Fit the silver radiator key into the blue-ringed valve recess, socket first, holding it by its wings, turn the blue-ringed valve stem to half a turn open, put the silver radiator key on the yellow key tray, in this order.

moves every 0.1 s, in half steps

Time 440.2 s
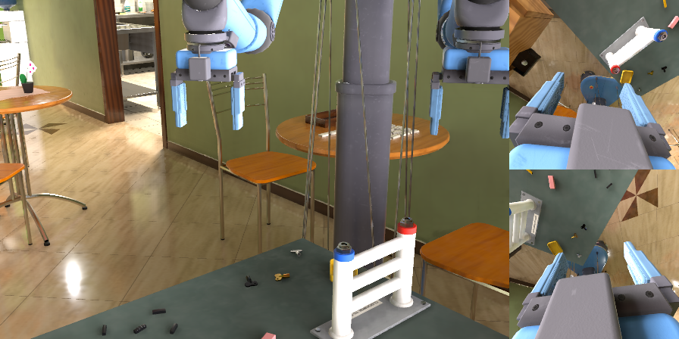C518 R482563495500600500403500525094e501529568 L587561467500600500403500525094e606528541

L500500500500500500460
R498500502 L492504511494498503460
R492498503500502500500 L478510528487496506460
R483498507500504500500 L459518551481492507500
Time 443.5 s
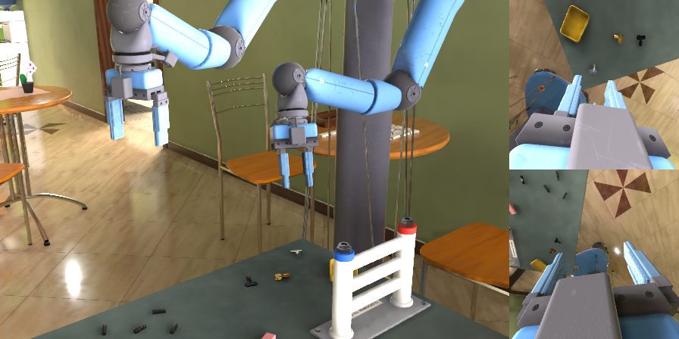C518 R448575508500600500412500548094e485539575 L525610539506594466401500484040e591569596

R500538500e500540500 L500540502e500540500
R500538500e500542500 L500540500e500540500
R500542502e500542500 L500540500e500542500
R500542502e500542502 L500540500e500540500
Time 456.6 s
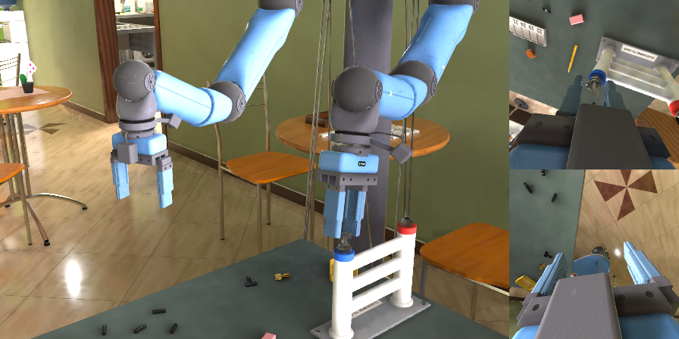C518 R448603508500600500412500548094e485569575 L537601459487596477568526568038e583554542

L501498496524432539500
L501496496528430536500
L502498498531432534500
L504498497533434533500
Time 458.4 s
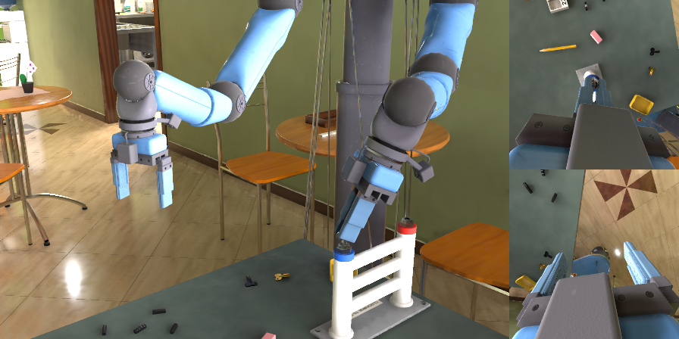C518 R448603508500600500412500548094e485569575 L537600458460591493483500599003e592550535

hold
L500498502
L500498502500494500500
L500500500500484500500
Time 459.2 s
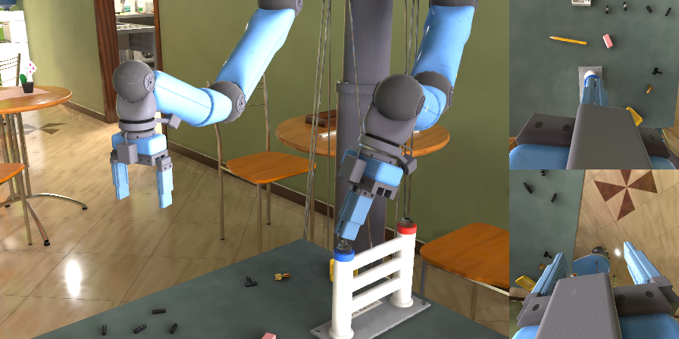C518 R448603508500600500412500548094e485569575 L537600457465591479450501587002e591561541

L500500500500438502500
L502500500500440500500
L502500500500440500500
L502500500500440502500
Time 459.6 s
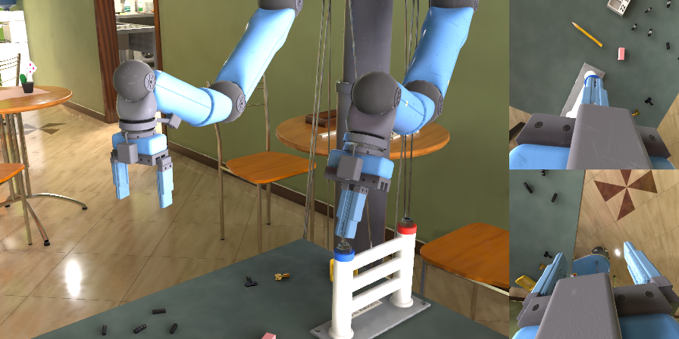C518 R448603508500600500412500548094e485569575 L538600457478591465416501554002e588565546

L502500500500440502500
L502500500500440500500
L502500500500440500500
L502500500500440502500
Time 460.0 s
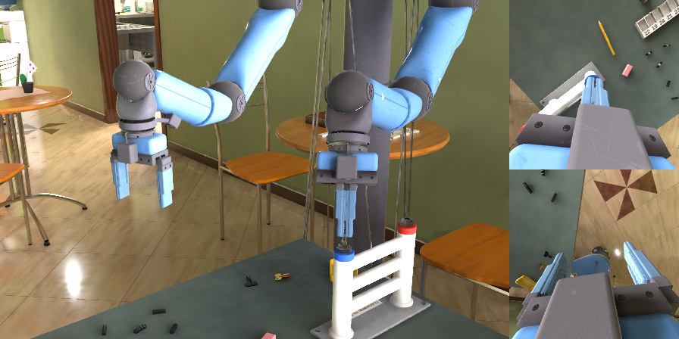C518 R448603508500600500412500548094e485569575 L538600457496591459401500511002e582563547

L502500500500446502500
L502500500500456500500
L502500500500470500500
L502500500500482500500
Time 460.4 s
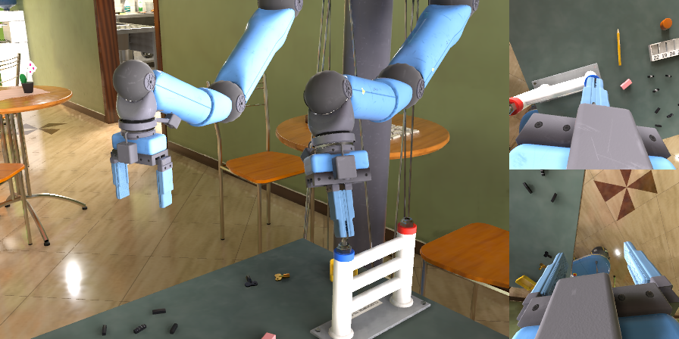C518 R448603508500600500412500548094e485569575 L538600457509591460403500477002e578556546

L502500500500490500536
hold
hold
hold
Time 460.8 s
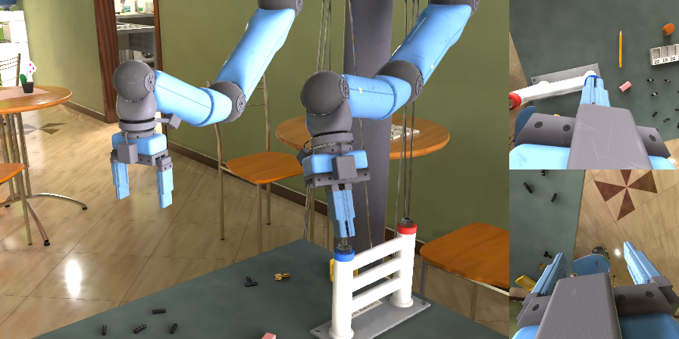C518 R448603508500600500412500548094e485569575 L538600457511591461404500473010e577555546

hold
hold
hold
hold
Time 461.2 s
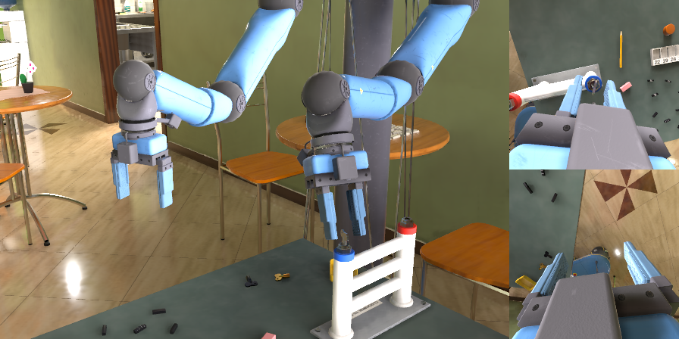C518 R448603508500600500412500548094e485569575 L538600457511591460404500473038e577555546

L500498502504512499500
L500500502510532498500
L500500502514556496500
L501500504517578495500
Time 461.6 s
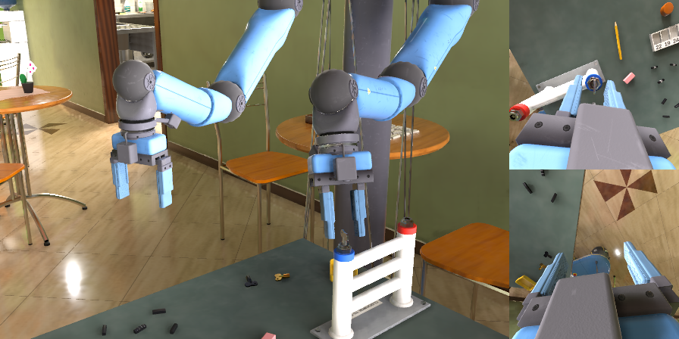C518 R448603508500600500412500548094e485569575 L538600457504593465400503497038e579556545

L503500506516592498500
L505498503512596500500
L505500503506596501500
L504500501503596506500
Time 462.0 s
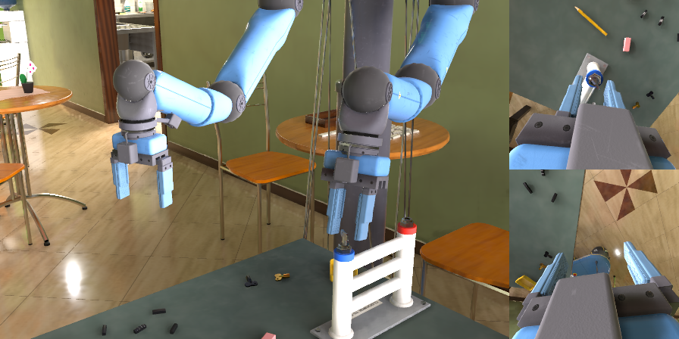C518 R448603508500600500412500548094e485569575 L538601458486596477418502557038e586556541

L504502501499588508500
L506498499495570509500
L504500499497552507500
L502500498497534507500
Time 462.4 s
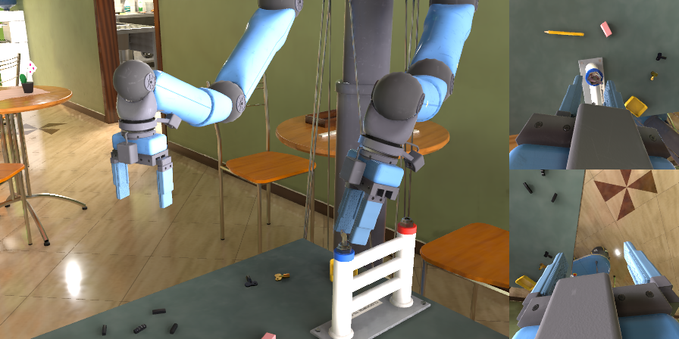C518 R448603508500600500412500548094e485569575 L540601458469595490469500595038e590552537

L502498500499516504500
L502500502500506500500
hold
hold
